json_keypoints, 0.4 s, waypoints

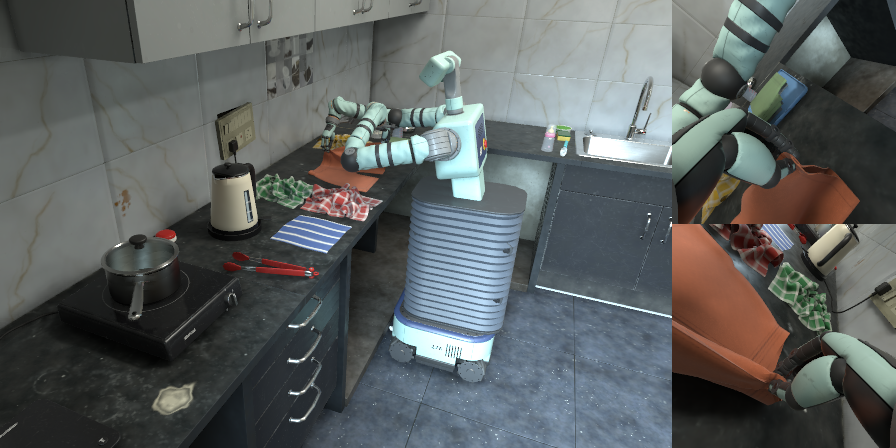R 639 -50 896, 0 -3 -100, 17 98 -3, 0, tips 15 38 102, 19 48 105, 3 45 104. L 379 -68 947, 0 -7 -100, 3 100 -7, 0, tips 10 -38 102, 19 -44 104, 3 -47 105. Base. Camera -191 1936 1597, 33 -83 -45, -93 -38 2
{"right": {"points": [638.3, -46.5, 1015.8, 636.9, -59.5, 896.1, 640.4, -39.9, 895.6], "thumb": [14.6, 37.7, 102.2], "index": [18.6, 47.9, 105.4], "middle": [3.1, 44.8, 103.6]}, "left": {"points": [378.9, -60.2, 1066.9, 379.0, -58.4, 946.4, 378.3, -78.4, 947.8], "thumb": [9.9, -37.9, 101.5], "index": [19.1, -44.1, 104.3], "middle": [2.9, -47.5, 104.9]}, "base": [0.0, 0.0, 0.000]}

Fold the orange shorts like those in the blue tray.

{"right": {"points": [639.8, -15.3, 1022.8, 637.7, -32.4, 903.7, 641.5, -12.8, 902.5], "thumb": [16.9, 60.0, 90.0], "index": [16.0, 27.2, 95.4], "middle": [4.0, 37.7, 100.5]}, "left": {"points": [382.3, -2.2, 1079.2, 381.2, -7.7, 958.9, 380.6, -27.5, 961.5], "thumb": [16.0, -59.5, 89.6], "index": [16.0, -28.0, 95.8], "middle": [3.8, -38.2, 100.4]}, "base": [0.1, -0.2, 0.000]}
